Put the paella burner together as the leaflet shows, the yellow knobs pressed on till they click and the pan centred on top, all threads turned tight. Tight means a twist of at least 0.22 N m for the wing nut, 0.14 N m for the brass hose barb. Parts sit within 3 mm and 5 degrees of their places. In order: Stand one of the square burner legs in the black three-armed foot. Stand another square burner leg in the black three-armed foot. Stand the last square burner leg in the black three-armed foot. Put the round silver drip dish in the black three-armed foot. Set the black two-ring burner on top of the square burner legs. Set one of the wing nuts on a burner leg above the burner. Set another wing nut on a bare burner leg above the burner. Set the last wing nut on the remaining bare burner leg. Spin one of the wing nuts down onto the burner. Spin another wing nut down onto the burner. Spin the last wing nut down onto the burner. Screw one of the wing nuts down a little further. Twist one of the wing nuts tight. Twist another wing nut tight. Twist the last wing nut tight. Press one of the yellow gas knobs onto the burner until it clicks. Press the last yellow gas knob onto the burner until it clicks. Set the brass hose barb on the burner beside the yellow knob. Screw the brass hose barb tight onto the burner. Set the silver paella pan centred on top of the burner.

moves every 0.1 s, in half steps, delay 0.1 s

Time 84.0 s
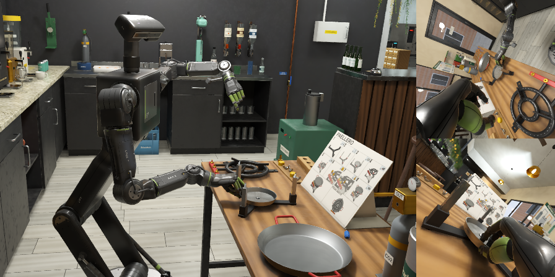C516 R541677641564577498577436502000t517541624i524555625m502555625r490543556l478542551e435655588 L540608745541591490502510599017t516476624i515430625m507456574r490460566l479461559e452572788

hold
R498502499
R498508499500500500500t498524489i496484493m503486493
R498506499t499509497i498495498m501495498
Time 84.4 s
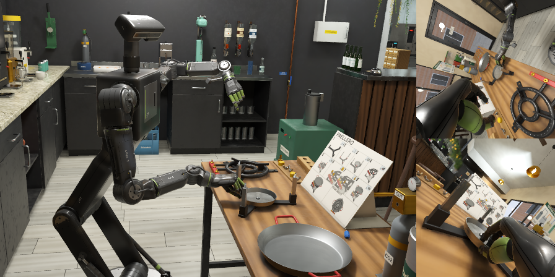C516 R541677641563577498577437502000t517541624i524555625m503555625r490543556l478542551e435655589 L540608745541591490502510599017t516476624i515430625m507456574r490460566l479461559e452572788

Rt500499500i500501500m498501500
Rt500497500i500503500m496503500
Rt500496500i500505500m498505500
Rt499489500i501510500m500511500r500498503l500499501
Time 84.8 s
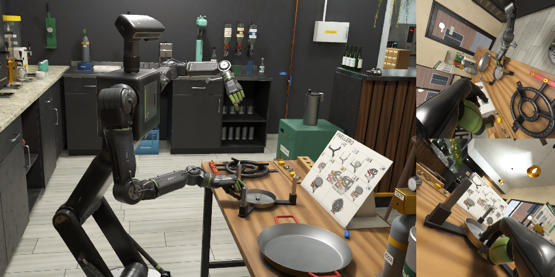C516 R541678641563577498577437502004t517538625i524557626m503557625r490543556l478542551e435655589 L540608745541591490502510599017t516476624i515430625m507456574r490460566l479461559e452572788

Rt499489500i500508500m502507500r500497504l501498505
Rt499493500i499504500r500498507l500499504
Rm502500500l500499503
Rm502500500r500500504l500500502
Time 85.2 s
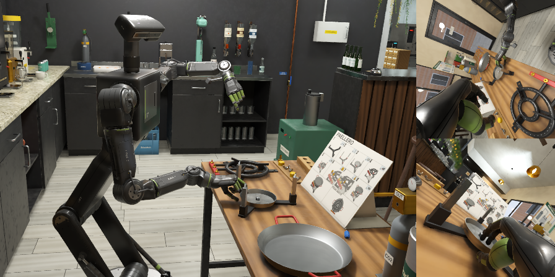C516 R541678641563577498577437502023t516528625i524565626m505565625r490540563l478540556e435655589 L540608745541591490502510599017t516476624i515430625m507456574r490460566l479461559e452572788

R496498499
R490484499r500500502l500500502
R483468498
R474454499l500500502
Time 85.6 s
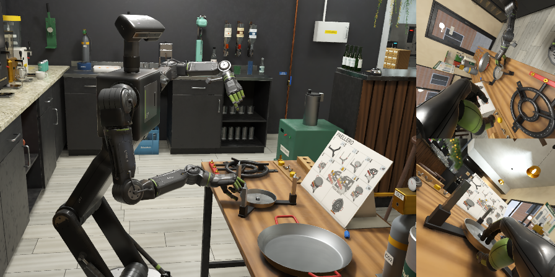C516 R540675641563577498577437502023t515528625i523565626m506565625r490540565l478540558e434655588 L540608745541591490502510599017t516476624i515430625m507456574r490460566l479461559e452572788

R469444499l501500501
R467440501
R469442499l501499501
R474452499e497498492
